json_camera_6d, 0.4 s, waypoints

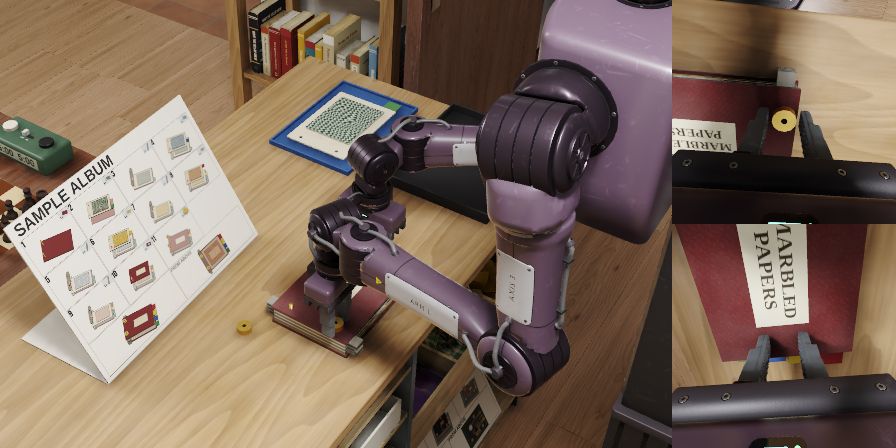R 60 53 1705, 0 76 65, -83 -37 43, 30. L 0 159 1571, 0 76 65, -55 54 -63, 33. Base. Camera 1204, 0 -76 -65
{"right": {"position": [0.060, 0.053, 1.705], "rotation": [-0.565, 0.539, -0.624, -0.825, -0.368, 0.429], "gripper": 0.030}, "left": {"position": [0.000, 0.159, 1.571], "rotation": [0.833, 0.362, -0.419, -0.553, 0.543, -0.632], "gripper": 0.033}, "base": [0.000, 0.000, 0.000]}

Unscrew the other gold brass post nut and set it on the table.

{"right": {"position": [0.061, 0.055, 1.706], "rotation": [-0.563, 0.541, -0.625, -0.826, -0.366, 0.428], "gripper": 0.030}, "left": {"position": [-0.001, 0.159, 1.571], "rotation": [0.095, 0.652, -0.753, -0.995, 0.062, -0.072], "gripper": 0.033}, "base": [0.000, 0.000, 0.000]}
